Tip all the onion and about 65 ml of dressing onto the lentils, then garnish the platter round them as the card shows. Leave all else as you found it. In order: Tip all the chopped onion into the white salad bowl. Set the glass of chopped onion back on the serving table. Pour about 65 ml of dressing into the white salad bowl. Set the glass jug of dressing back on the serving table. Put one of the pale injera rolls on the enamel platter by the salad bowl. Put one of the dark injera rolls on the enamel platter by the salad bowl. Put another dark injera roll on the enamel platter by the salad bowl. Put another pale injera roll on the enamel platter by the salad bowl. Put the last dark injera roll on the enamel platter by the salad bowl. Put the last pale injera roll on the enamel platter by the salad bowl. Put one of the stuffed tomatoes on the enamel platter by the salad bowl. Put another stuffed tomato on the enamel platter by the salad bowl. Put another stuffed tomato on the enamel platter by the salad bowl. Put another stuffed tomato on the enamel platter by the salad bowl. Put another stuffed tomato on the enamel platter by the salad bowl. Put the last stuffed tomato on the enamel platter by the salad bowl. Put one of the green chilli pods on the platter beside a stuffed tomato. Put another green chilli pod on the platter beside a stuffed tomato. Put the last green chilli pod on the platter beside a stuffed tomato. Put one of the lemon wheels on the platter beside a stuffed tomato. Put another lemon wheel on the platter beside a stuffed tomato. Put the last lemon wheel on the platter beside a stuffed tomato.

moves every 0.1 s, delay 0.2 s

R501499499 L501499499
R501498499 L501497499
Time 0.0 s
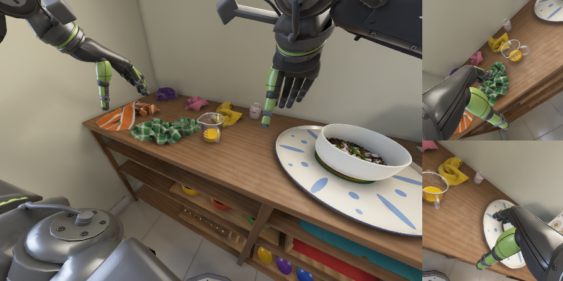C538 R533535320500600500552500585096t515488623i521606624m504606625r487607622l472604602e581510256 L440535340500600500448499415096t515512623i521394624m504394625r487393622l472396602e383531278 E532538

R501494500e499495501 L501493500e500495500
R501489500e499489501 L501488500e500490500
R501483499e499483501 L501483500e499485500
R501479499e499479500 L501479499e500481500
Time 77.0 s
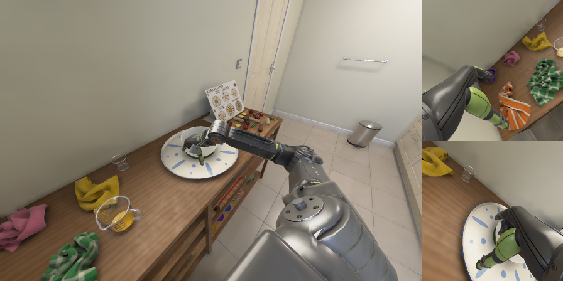C537 R477610364488599509423485562071t515488623i515605624m506544575r490540567l479539560e573588327 L371535205500600499565499424096t515512623i521394624m504394625r487393622l472396602e410532131 E460537

Re481531489
Re486521492
hold
hold
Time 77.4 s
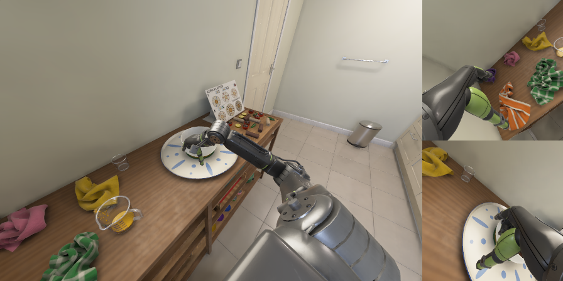C537 R477610364488599509423485562071t515488623i515605624m506544575r490540567l479539560e566600323 L371536205500600499565499424096t515512623i521394624m504394625r487393622l472396602e411532131 E460537

hold
hold
hold
B499497503
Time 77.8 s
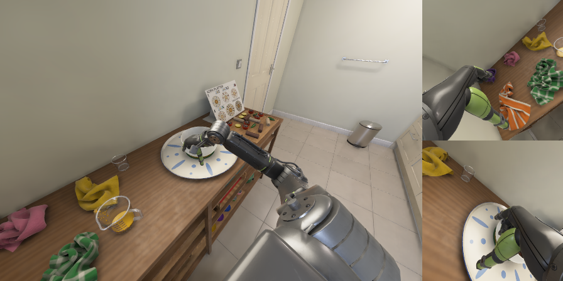C537 R477610364488599509423485562071t515488623i515605624m506544575r490540567l479539560e566600323 L371536205500600499565499424096t515512623i521394624m504394625r487393622l472396602e410532131 E460537

B498491508
B496483514
B495476520
B494469526
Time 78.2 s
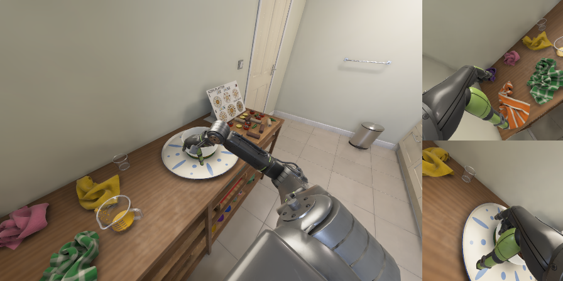C537 R477610364489599510423485562071t515488623i515605624m506544575r490540567l479539560e567600324 L371536205501600500565499424096t515512623i521394624m504394625r487393622l472396602e412532131 E460537

B492462532
B491456537
B490451542
B490447546
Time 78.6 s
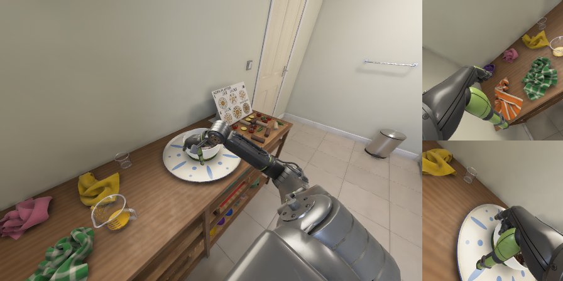C537 R477610364489599509423485562071t515488623i515605624m506544575r490540567l479539560e567600323 L371536205500600499565499424096t515512623i521394624m504394625r487393622l472396602e411532131 E460537

B489443549
B489439552
B488435554
B488433557
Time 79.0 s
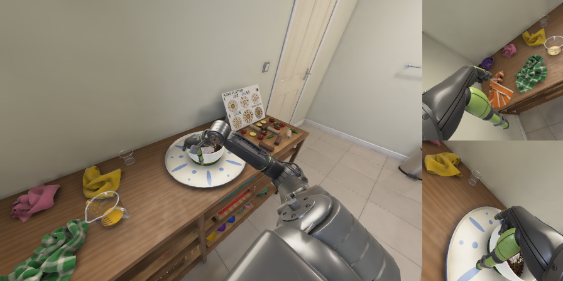C537 R477610364488599510423485562071t515488623i515605624m506544575r490540567l479539560e565600321 L371536205500600500565499424096t515512623i521394624m504394625r487393622l472396602e406532132 E460537

B487432558
B488431558
B488431558
B488433557
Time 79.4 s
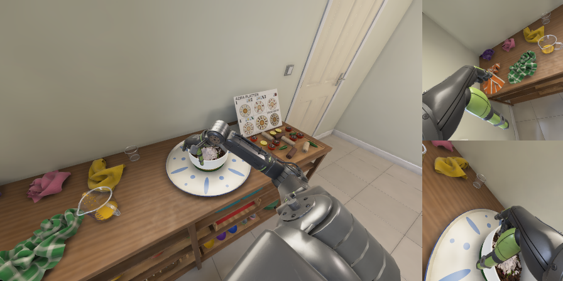C537 R477610364488599510423485562071t515488623i515605624m506544575r490540567l479539560e565600323 L370536205500600500565500424096t515512623i521394624m504394625r487393622l472396602e410532131 E460537

B488435556
B488437553
B489441550
B489445547
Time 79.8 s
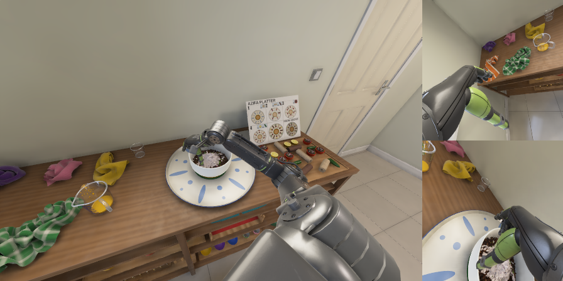C537 R476610364488599509423485562071t515488623i515605624m506544575r490540567l479539560e564600320 L370536205500600500565500424096t515512623i521394624m504394625r487393622l472396602e405532131 E460537

B490450544
B491454539
B492460534
B493467528
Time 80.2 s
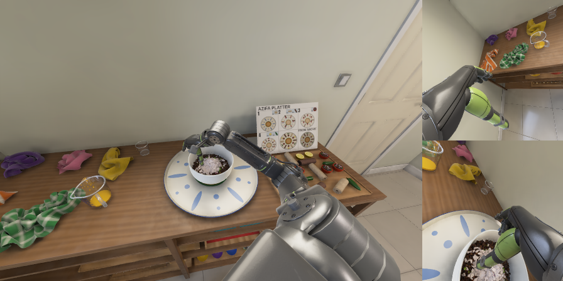C537 R476610364488599509423485562071t515488623i515605624m506544575r490540567l479539560e564600321 L370536205500600499565500424096t515512623i521394624m504394625r487393622l472396602e407532131 E460537

B495474523
B496480517
B497487511
hold
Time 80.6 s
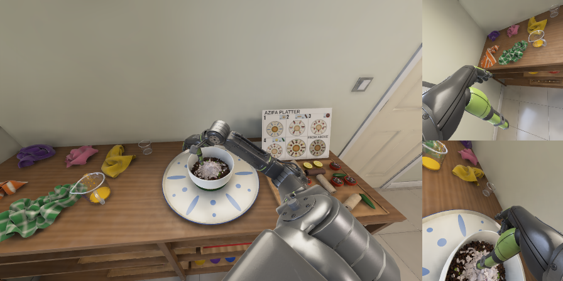C537 R476610364488599509423485562071t515488623i515605624m506544575r490540567l479539560e565600322 L370536204500600499565499424096t515512623i521394624m504394625r487393622l472396602e409532130 E460537

hold
hold
hold
hold
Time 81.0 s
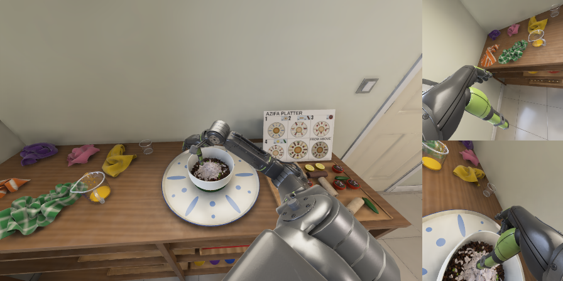C537 R477610364488599509423485562071t515488623i515605624m506544575r490540567l479539560e566600323 L370536205500600499565499424096t515512623i521394624m504394625r487393622l472396602e411532131 E460537

hold
hold
hold
hold
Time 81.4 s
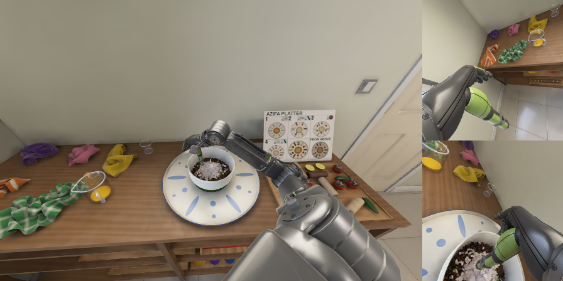C537 R477610364488599509423485562071t515488623i515605624m506544575r490540567l479539560e566600323 L371536205500600499565499424096t515512623i521394624m504394625r487393622l472396602e410532131 E460537

hold
hold
hold
hold
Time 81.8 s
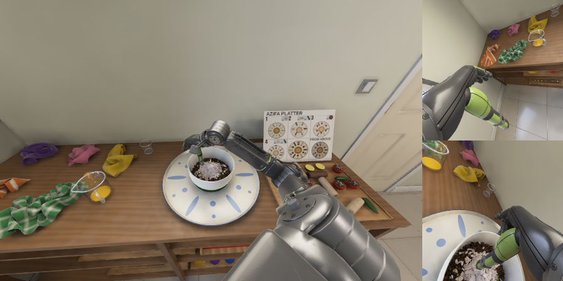C537 R477610364488599509423485562071t515488623i515605624m506544575r490540567l479539560e566600323 L371536205500600499565499424096t515512623i521394624m504394625r487393622l472396602e411532131 E460537

hold
hold
hold
hold
